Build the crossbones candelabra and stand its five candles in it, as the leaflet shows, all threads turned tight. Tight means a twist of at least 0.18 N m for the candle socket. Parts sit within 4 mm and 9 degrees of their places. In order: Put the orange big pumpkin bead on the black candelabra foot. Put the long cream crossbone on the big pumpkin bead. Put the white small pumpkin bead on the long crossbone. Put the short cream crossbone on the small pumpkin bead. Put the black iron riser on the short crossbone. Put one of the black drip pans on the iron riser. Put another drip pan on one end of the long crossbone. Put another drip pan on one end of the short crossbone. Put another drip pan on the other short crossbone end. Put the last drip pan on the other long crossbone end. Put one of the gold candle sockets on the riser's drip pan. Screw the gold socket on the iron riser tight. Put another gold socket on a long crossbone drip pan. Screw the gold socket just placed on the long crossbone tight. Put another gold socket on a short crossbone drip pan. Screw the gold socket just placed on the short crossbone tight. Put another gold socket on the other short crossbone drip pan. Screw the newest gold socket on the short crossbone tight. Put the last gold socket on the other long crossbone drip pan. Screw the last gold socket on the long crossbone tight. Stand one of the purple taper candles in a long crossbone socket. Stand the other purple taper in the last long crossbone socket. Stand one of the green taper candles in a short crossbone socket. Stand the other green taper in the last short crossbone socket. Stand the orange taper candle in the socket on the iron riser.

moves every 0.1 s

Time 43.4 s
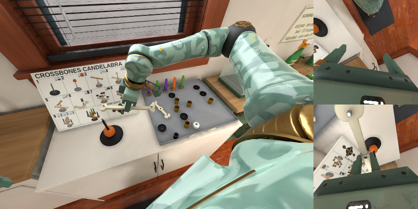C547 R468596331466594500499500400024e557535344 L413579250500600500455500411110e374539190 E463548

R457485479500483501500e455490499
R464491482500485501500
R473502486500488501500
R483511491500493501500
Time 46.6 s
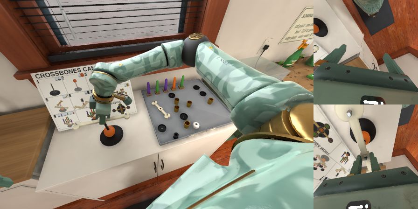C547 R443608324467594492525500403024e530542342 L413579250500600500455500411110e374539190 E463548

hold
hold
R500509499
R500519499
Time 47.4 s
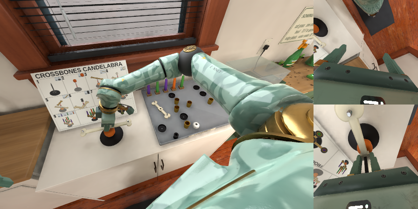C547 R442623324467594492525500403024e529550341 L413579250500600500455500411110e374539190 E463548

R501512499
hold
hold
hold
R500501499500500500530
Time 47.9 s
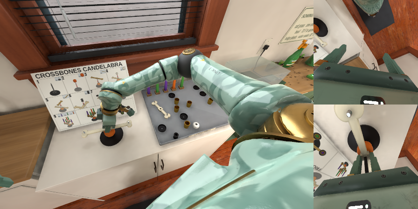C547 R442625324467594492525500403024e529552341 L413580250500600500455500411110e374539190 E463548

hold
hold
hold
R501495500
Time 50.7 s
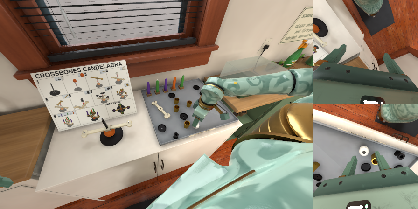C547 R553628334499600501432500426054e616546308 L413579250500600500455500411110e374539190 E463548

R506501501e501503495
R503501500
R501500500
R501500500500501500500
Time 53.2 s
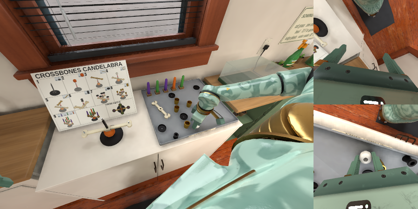C547 R554637335500600500432500427035e613547312 L413579250500600500455500411110e374539190 E463548

R491463499
R481459497
R468464494
R457473493
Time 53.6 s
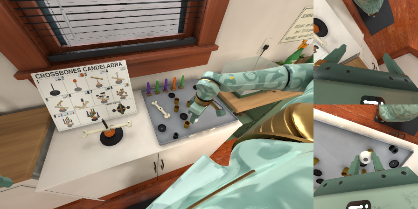C547 R545621334500600500432500427035e612546314 L413579250500600500455500411110e374539191 E463548

R450483493
R448488491
R448489491
R448489491
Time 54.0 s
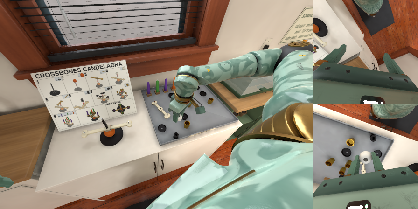C547 R523614331501600500432501427035e593543332 L413579250500600500455500411110e374539191 E463548

R448489491
R449489491
R448489492
R448489492
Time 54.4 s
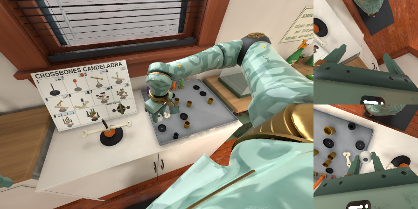C547 R500610328501600501432501427035e569541342 L413579250500600500455500411110e374539191 E463548

R449490492499500501500
R449490492
R449489492
R449489492
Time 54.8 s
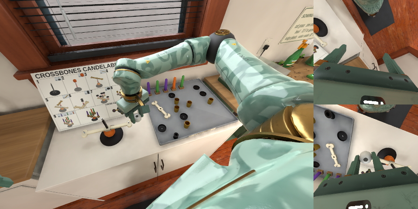C547 R478605324501600500432500427035e546540345 L413579250500600500455500411110e374539190 E463548

R449489492
R450489493
R451489494
R460491495
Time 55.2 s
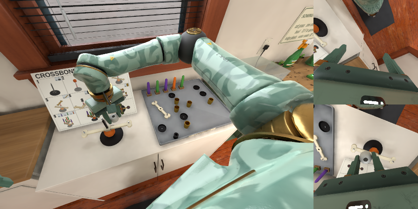C547 R455601321501600500432500427035e524538340 L413579250500600500455500411110e374539191 E463548

R474494497
R486496499
R493498500
R497499500
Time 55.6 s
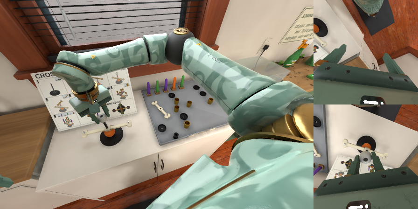C547 R447599320500600500432500427035e517537337 L413579250500600500455500411110e374539190 E463548

hold
hold
hold
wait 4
R498500503
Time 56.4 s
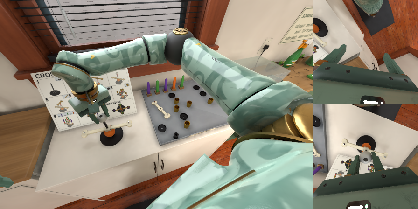C547 R447599320500600500432500427035e517537337 L413579250500600500455500411110e374539190 E463548

R495501506
R492502508
R491503509
R494505507
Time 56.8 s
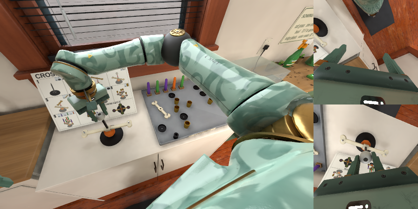C547 R444600323500600500432500427035e514538336 L413579250500600500455500411110e374539190 E463548

R498507503
R500509501
R500510500
R500513499
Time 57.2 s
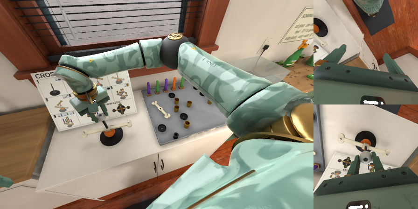C547 R443604324500600500432500427035e514540336 L413579250500600500455500411110e374539190 E463548

R501516499
R501521500
R500526500
R500527500
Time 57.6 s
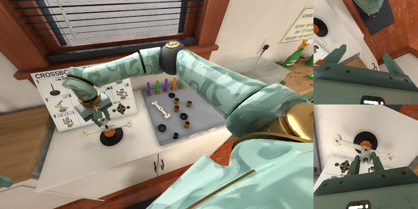C547 R443613324500600500432500427035e513546335 L413579250500600500455500411110e374539190 E463548

R501525499
R501518499
R500510500
R500504500
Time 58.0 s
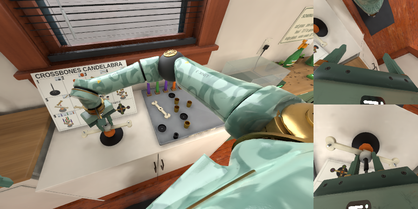C547 R443621324500600500432500427035e513551335 L413579250500600500455500411110e374539190 E463548

hold
hold
R500502500500500500512
hold
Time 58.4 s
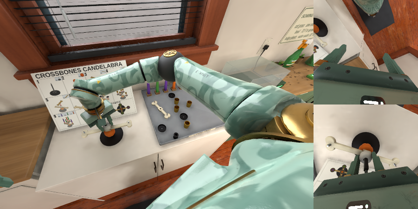C547 R443622325500600501432501427047e513551335 L413579250500600500455500411110e374539191 E463548

hold
hold
R501497499
R501490499
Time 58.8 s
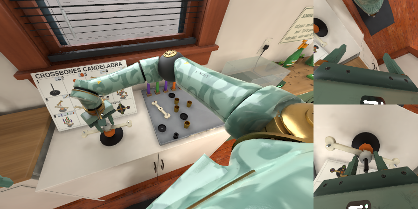C547 R443621324500600500432500427047e513551335 L413579250500600500455500411110e374539190 E463548

R500481500
R501466500
R504453502
R514453509500501500500
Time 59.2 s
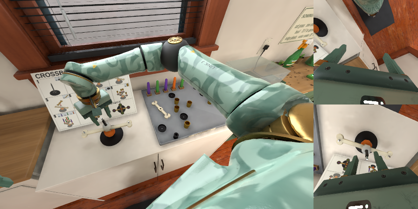C547 R444608325500600501432500427047e515543336 L413579250500600500455500411110e374539190 E463548

R525461516500502500500
R536475523499503500500
R544490527499504500500
R546505529500504499500
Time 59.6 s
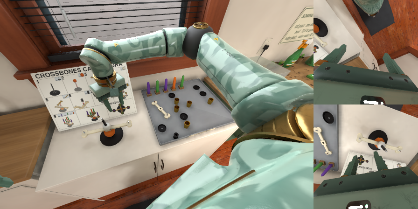C547 R461597335499600500428499431047e530535342 L413579250500600500455500411110e374539190 E463548

R545516528500504499500
R543524527500503499500
R542528526500503499500
R540529525500504500500
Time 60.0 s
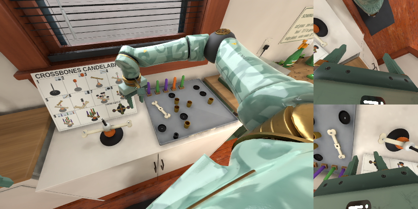C547 R480608347500600500424500435047e549540345 L413579250500600500455500411110e374539190 E463548

R540530525501504500500
R540530525501503500500
R540529524500503500500
R539528524500503499500
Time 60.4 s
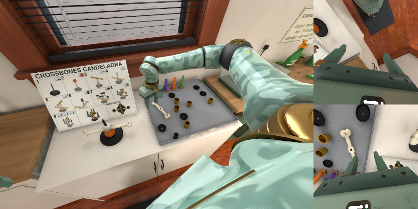C547 R497621358500600500421499439047e564546343 L413579250500600500455500411110e374539190 E463548

R536527523500503499500
R526519516500503500500
R516511510
R508505505
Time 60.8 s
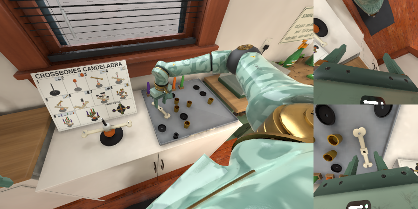C547 R507628364500600499419499441047e571550341 L413579250500600500455500411110e374539190 E463548

R505502502
R502500501
R500500500
hold
hold
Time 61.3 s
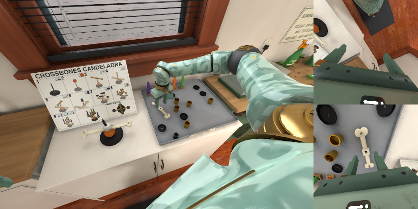C547 R508629365500600500419500441047e572550341 L413579250500600500455500411110e374539190 E463548

hold
R500505500501501500497
R499512501
R499517501
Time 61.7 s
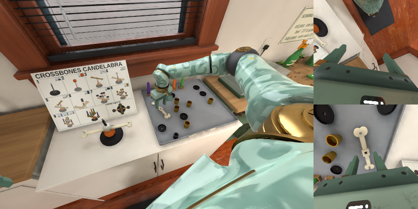C547 R508632365500600501419500442044e571551341 L413579250500600500455500411110e374539191 E463548

R499519500
R499515500
R500510500
R501506500
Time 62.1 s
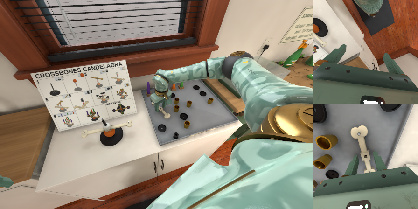C547 R507639365500600500419500442044e569555341 L413579250500600500455500411110e374539190 E463548

R500504499
R500502499
hold
hold
R500499500500500500475
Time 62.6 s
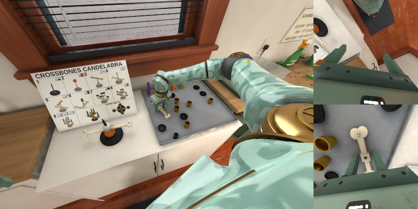C547 R507640365500600500419500442044e569555341 L413579250500600500455500411110e374539190 E463548

hold
hold
hold
R500498500
R500492500500500500494
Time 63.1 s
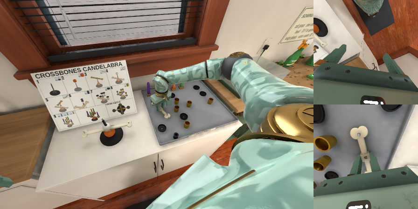C547 R507639365500600500419500442024e569555341 L413579250500600500455500411110e374539190 E463548

R499484499
R492476493500502500500
R483471487500503500500
R473470480500504500500e484486505
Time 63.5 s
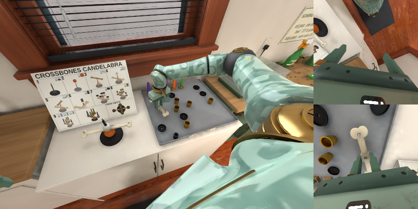C547 R503630362500600501417500444024e569551342 L413579250500600500455500411110e374539190 E463548

R466471475500505500500
R463472473499506500500
R463472474499506500500
R464472474500505500500
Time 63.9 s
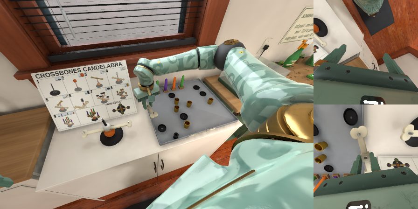C547 R488618352500600501413500451024e558546344 L413580250500600500455500411110e374539191 E463548

R464472473500505500500
R463473473499506500500
R463474473499506500500
R462477473500506500500
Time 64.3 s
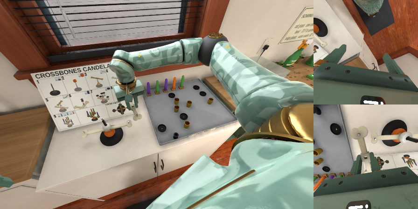C547 R471606340501600500409501459024e543542344 L413580250500600500455500411110e374539191 E463548

R460481472500506501500
R459486470500506501500
R459490470500507501500
R460494471500507500500
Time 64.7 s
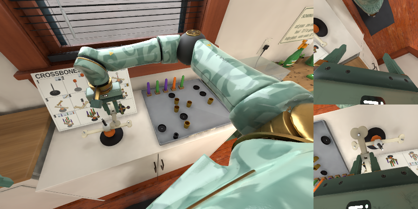C547 R453600328500600501405500468024e524540340 L413580250500600500455500411110e374539191 E463548

R463498473499506500500
R474500480
R486500489500502501500
R493500495
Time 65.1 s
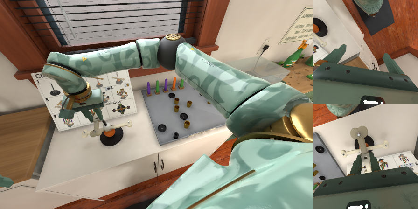C547 R441599319500600500403500474024e512540335 L413580250500600500455500411110e374539191 E463548

R496500497
hold
hold
hold
hold
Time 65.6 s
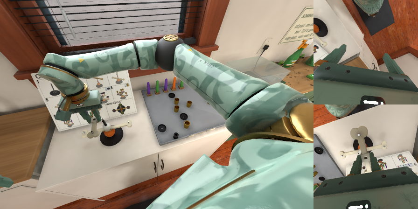C547 R440599318500600500403500475024e510540334 L413580250500600500455500411110e374539190 E463548

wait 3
R502500503500501500500
R504500506
R507501511
R508502514
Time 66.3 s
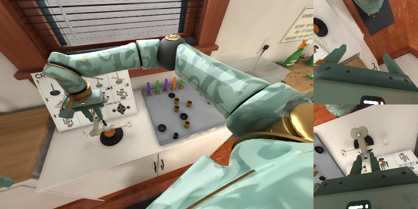C547 R442600321500600500403500476024e512541335 L413580250500600500455500411110e374539191 E463548

R506504510
R503506505
R501508501
R501509500
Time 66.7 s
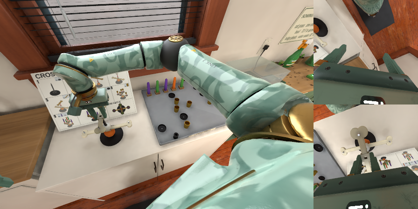C547 R443603324500600500403500475024e514542336 L413580250500600500455500411110e374539191 E463548

R501510500
R500511500
R500510499
R500508499
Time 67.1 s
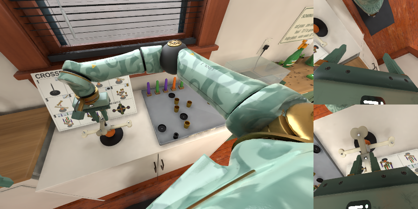C547 R443607324500600500403500476024e514545336 L413580250500600500455500411110e374539190 E463548

hold
hold
hold
R501507500
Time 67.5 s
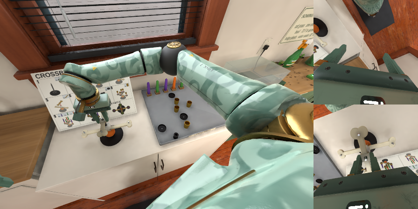C547 R443609324500600500403500475024e514546336 L413580250500600500455500411110e374539190 E463548

R501515500
R500519499
R501517499
R501509500
